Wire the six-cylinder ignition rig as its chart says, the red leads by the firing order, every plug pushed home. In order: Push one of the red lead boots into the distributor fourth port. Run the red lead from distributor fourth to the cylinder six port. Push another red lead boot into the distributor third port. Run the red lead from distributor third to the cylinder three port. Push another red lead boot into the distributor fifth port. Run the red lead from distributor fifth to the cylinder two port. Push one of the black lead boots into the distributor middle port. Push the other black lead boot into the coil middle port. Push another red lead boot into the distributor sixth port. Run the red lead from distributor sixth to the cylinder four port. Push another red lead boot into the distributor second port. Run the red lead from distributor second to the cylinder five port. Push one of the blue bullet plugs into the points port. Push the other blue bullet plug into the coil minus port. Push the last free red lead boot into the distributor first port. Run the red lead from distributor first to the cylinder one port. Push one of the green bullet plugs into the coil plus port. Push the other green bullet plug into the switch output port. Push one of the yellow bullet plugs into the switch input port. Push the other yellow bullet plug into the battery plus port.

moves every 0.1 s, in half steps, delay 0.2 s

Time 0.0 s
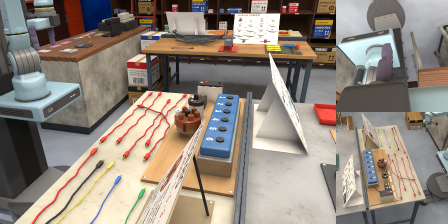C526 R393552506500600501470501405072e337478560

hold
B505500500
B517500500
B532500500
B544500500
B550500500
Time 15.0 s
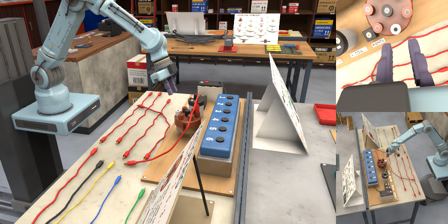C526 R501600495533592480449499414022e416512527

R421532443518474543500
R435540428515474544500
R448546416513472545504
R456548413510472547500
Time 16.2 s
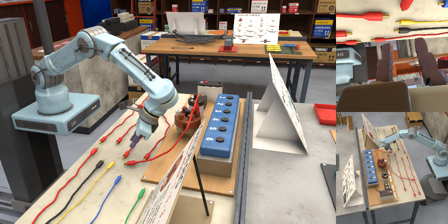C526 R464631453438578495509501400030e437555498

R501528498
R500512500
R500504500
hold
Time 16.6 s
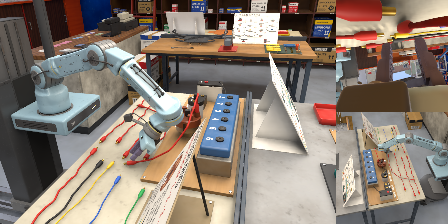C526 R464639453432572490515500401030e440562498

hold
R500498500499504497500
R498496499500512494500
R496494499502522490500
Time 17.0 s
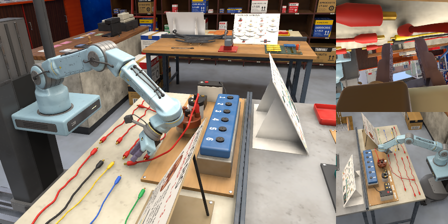C526 R464639453432573491514500401030e440561498

R496492499501530485500
R497496497499534485500
R495500496499534485500
R497504497498524489500
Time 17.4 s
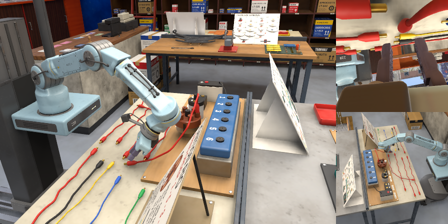C526 R463638452439579504493500400030e436560494

R499502497499516491500
hold
hold
R500500500500500500500
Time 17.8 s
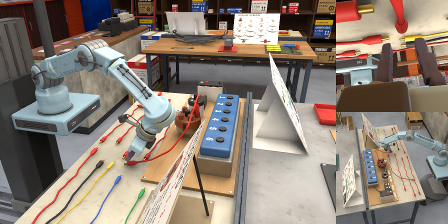C526 R462639452445583512479500402030e433559491

hold
hold
hold
R501510496499500502493
R503522493
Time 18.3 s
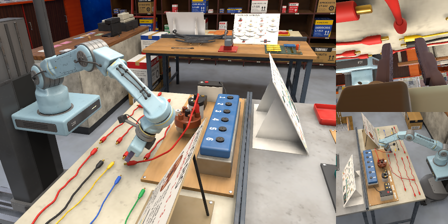C526 R462639452445583512479500402030e433559491

R505528491
R505524493502502501500
R503518497
R503510499
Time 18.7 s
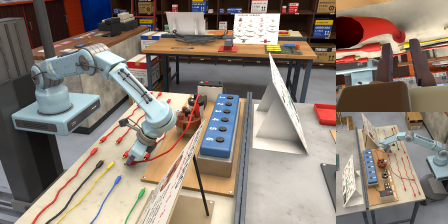C526 R463643450445582512479500402023e435565490

hold
R500502500
R500502500500500500477
hold
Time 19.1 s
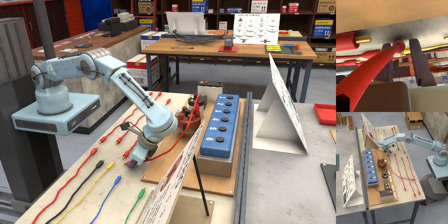C526 R464645450445582513478501402023e435566490

hold
hold
hold
hold
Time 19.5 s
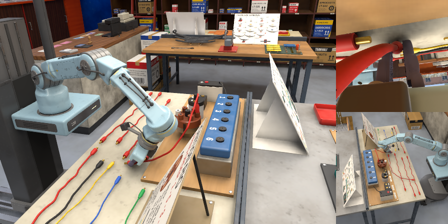C526 R464645450445582513478501402014e435566490

R500490500498500499500
R503474499497500497500
R509450499498500489500
R518428498497500480500
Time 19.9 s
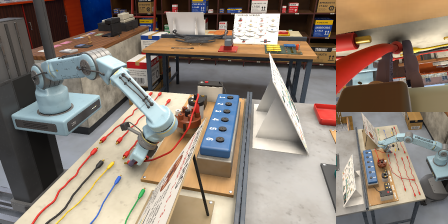C526 R464644450445583512478500402014e435564490

R535410498493500472500
R551400496493500467500
R562400495494500466500
R566400495492500465500
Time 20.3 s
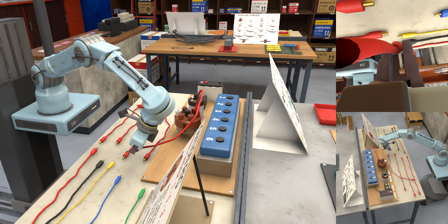C526 R470627449460591509478500402014e429550493

R567398498492500465500
R567398498493500463500e485472507
R569402498493500463500e488480504
R571410499492500465500
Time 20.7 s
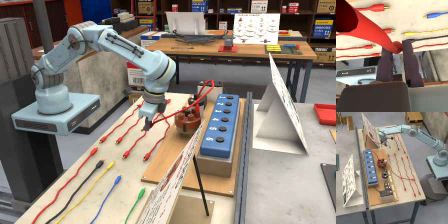C526 R484605448485599504478500402014e426542495

R577432499492500465500
R587454501493500463500
R588484499493498463500
R583512495492500465500
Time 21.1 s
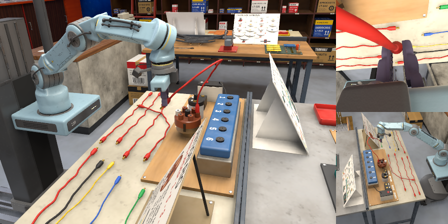C526 R501587448512599497478500402014e428543496

R578534485493500463500
R576548480491500462500
R573554476491500462500
R570554479493500463500
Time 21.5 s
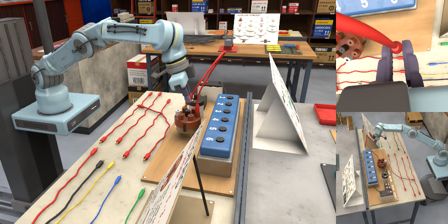C526 R518590446538592492479500402014e431549494

R562554483494500466500
R553552484494500470500
R539548487495500479500
R526546493496500488500
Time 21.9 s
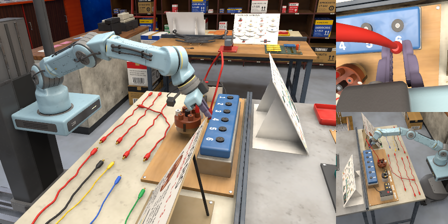C526 R533601442560579487479500402014e432558491

R516532497
R509520499
R503510499
R500504500
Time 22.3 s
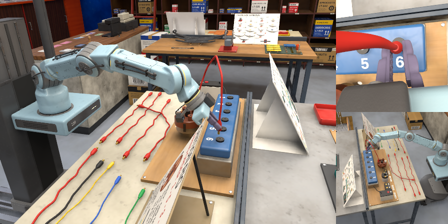C526 R538609441566573486479500402014e434564490

hold
hold
R501506498
R503510499
R502512501
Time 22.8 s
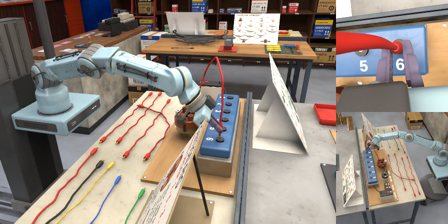C526 R538610441566573486479500402014e434565490

R502510501
R501514498
R500522500
R500526500
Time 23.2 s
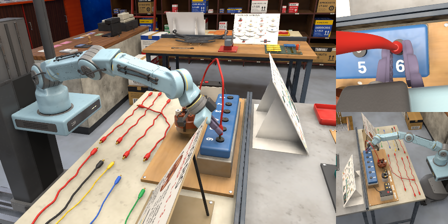C526 R539612441566574486479500402014e435566489

R500530500
R500532500
R500538500
R500528500
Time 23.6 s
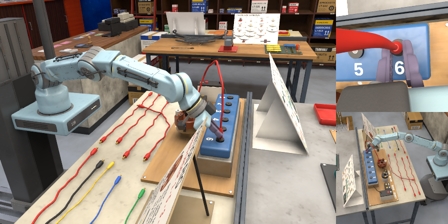C526 R539615441567572485479499402014e434567489

R500522500
R500510500
R499498502
R499494502
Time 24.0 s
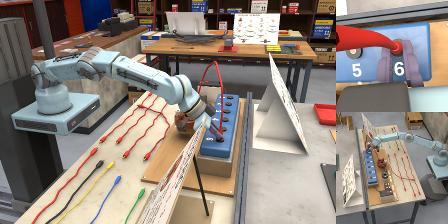C526 R539615441567572485479500402014e434567489

hold
hold
R500494500500500500510
R499494502500500500508
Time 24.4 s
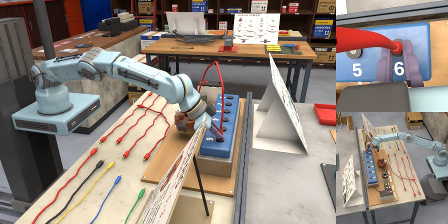C526 R539615441566573486479500402014e435567489

hold
R498500499
hold
hold
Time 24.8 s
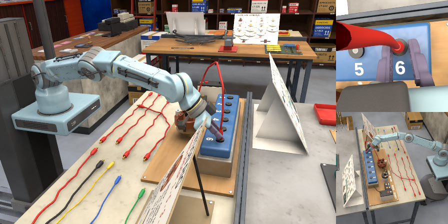C526 R539615441566573486479500402022e435566489

hold
R499498502
R494494504
R483482506
R469468510
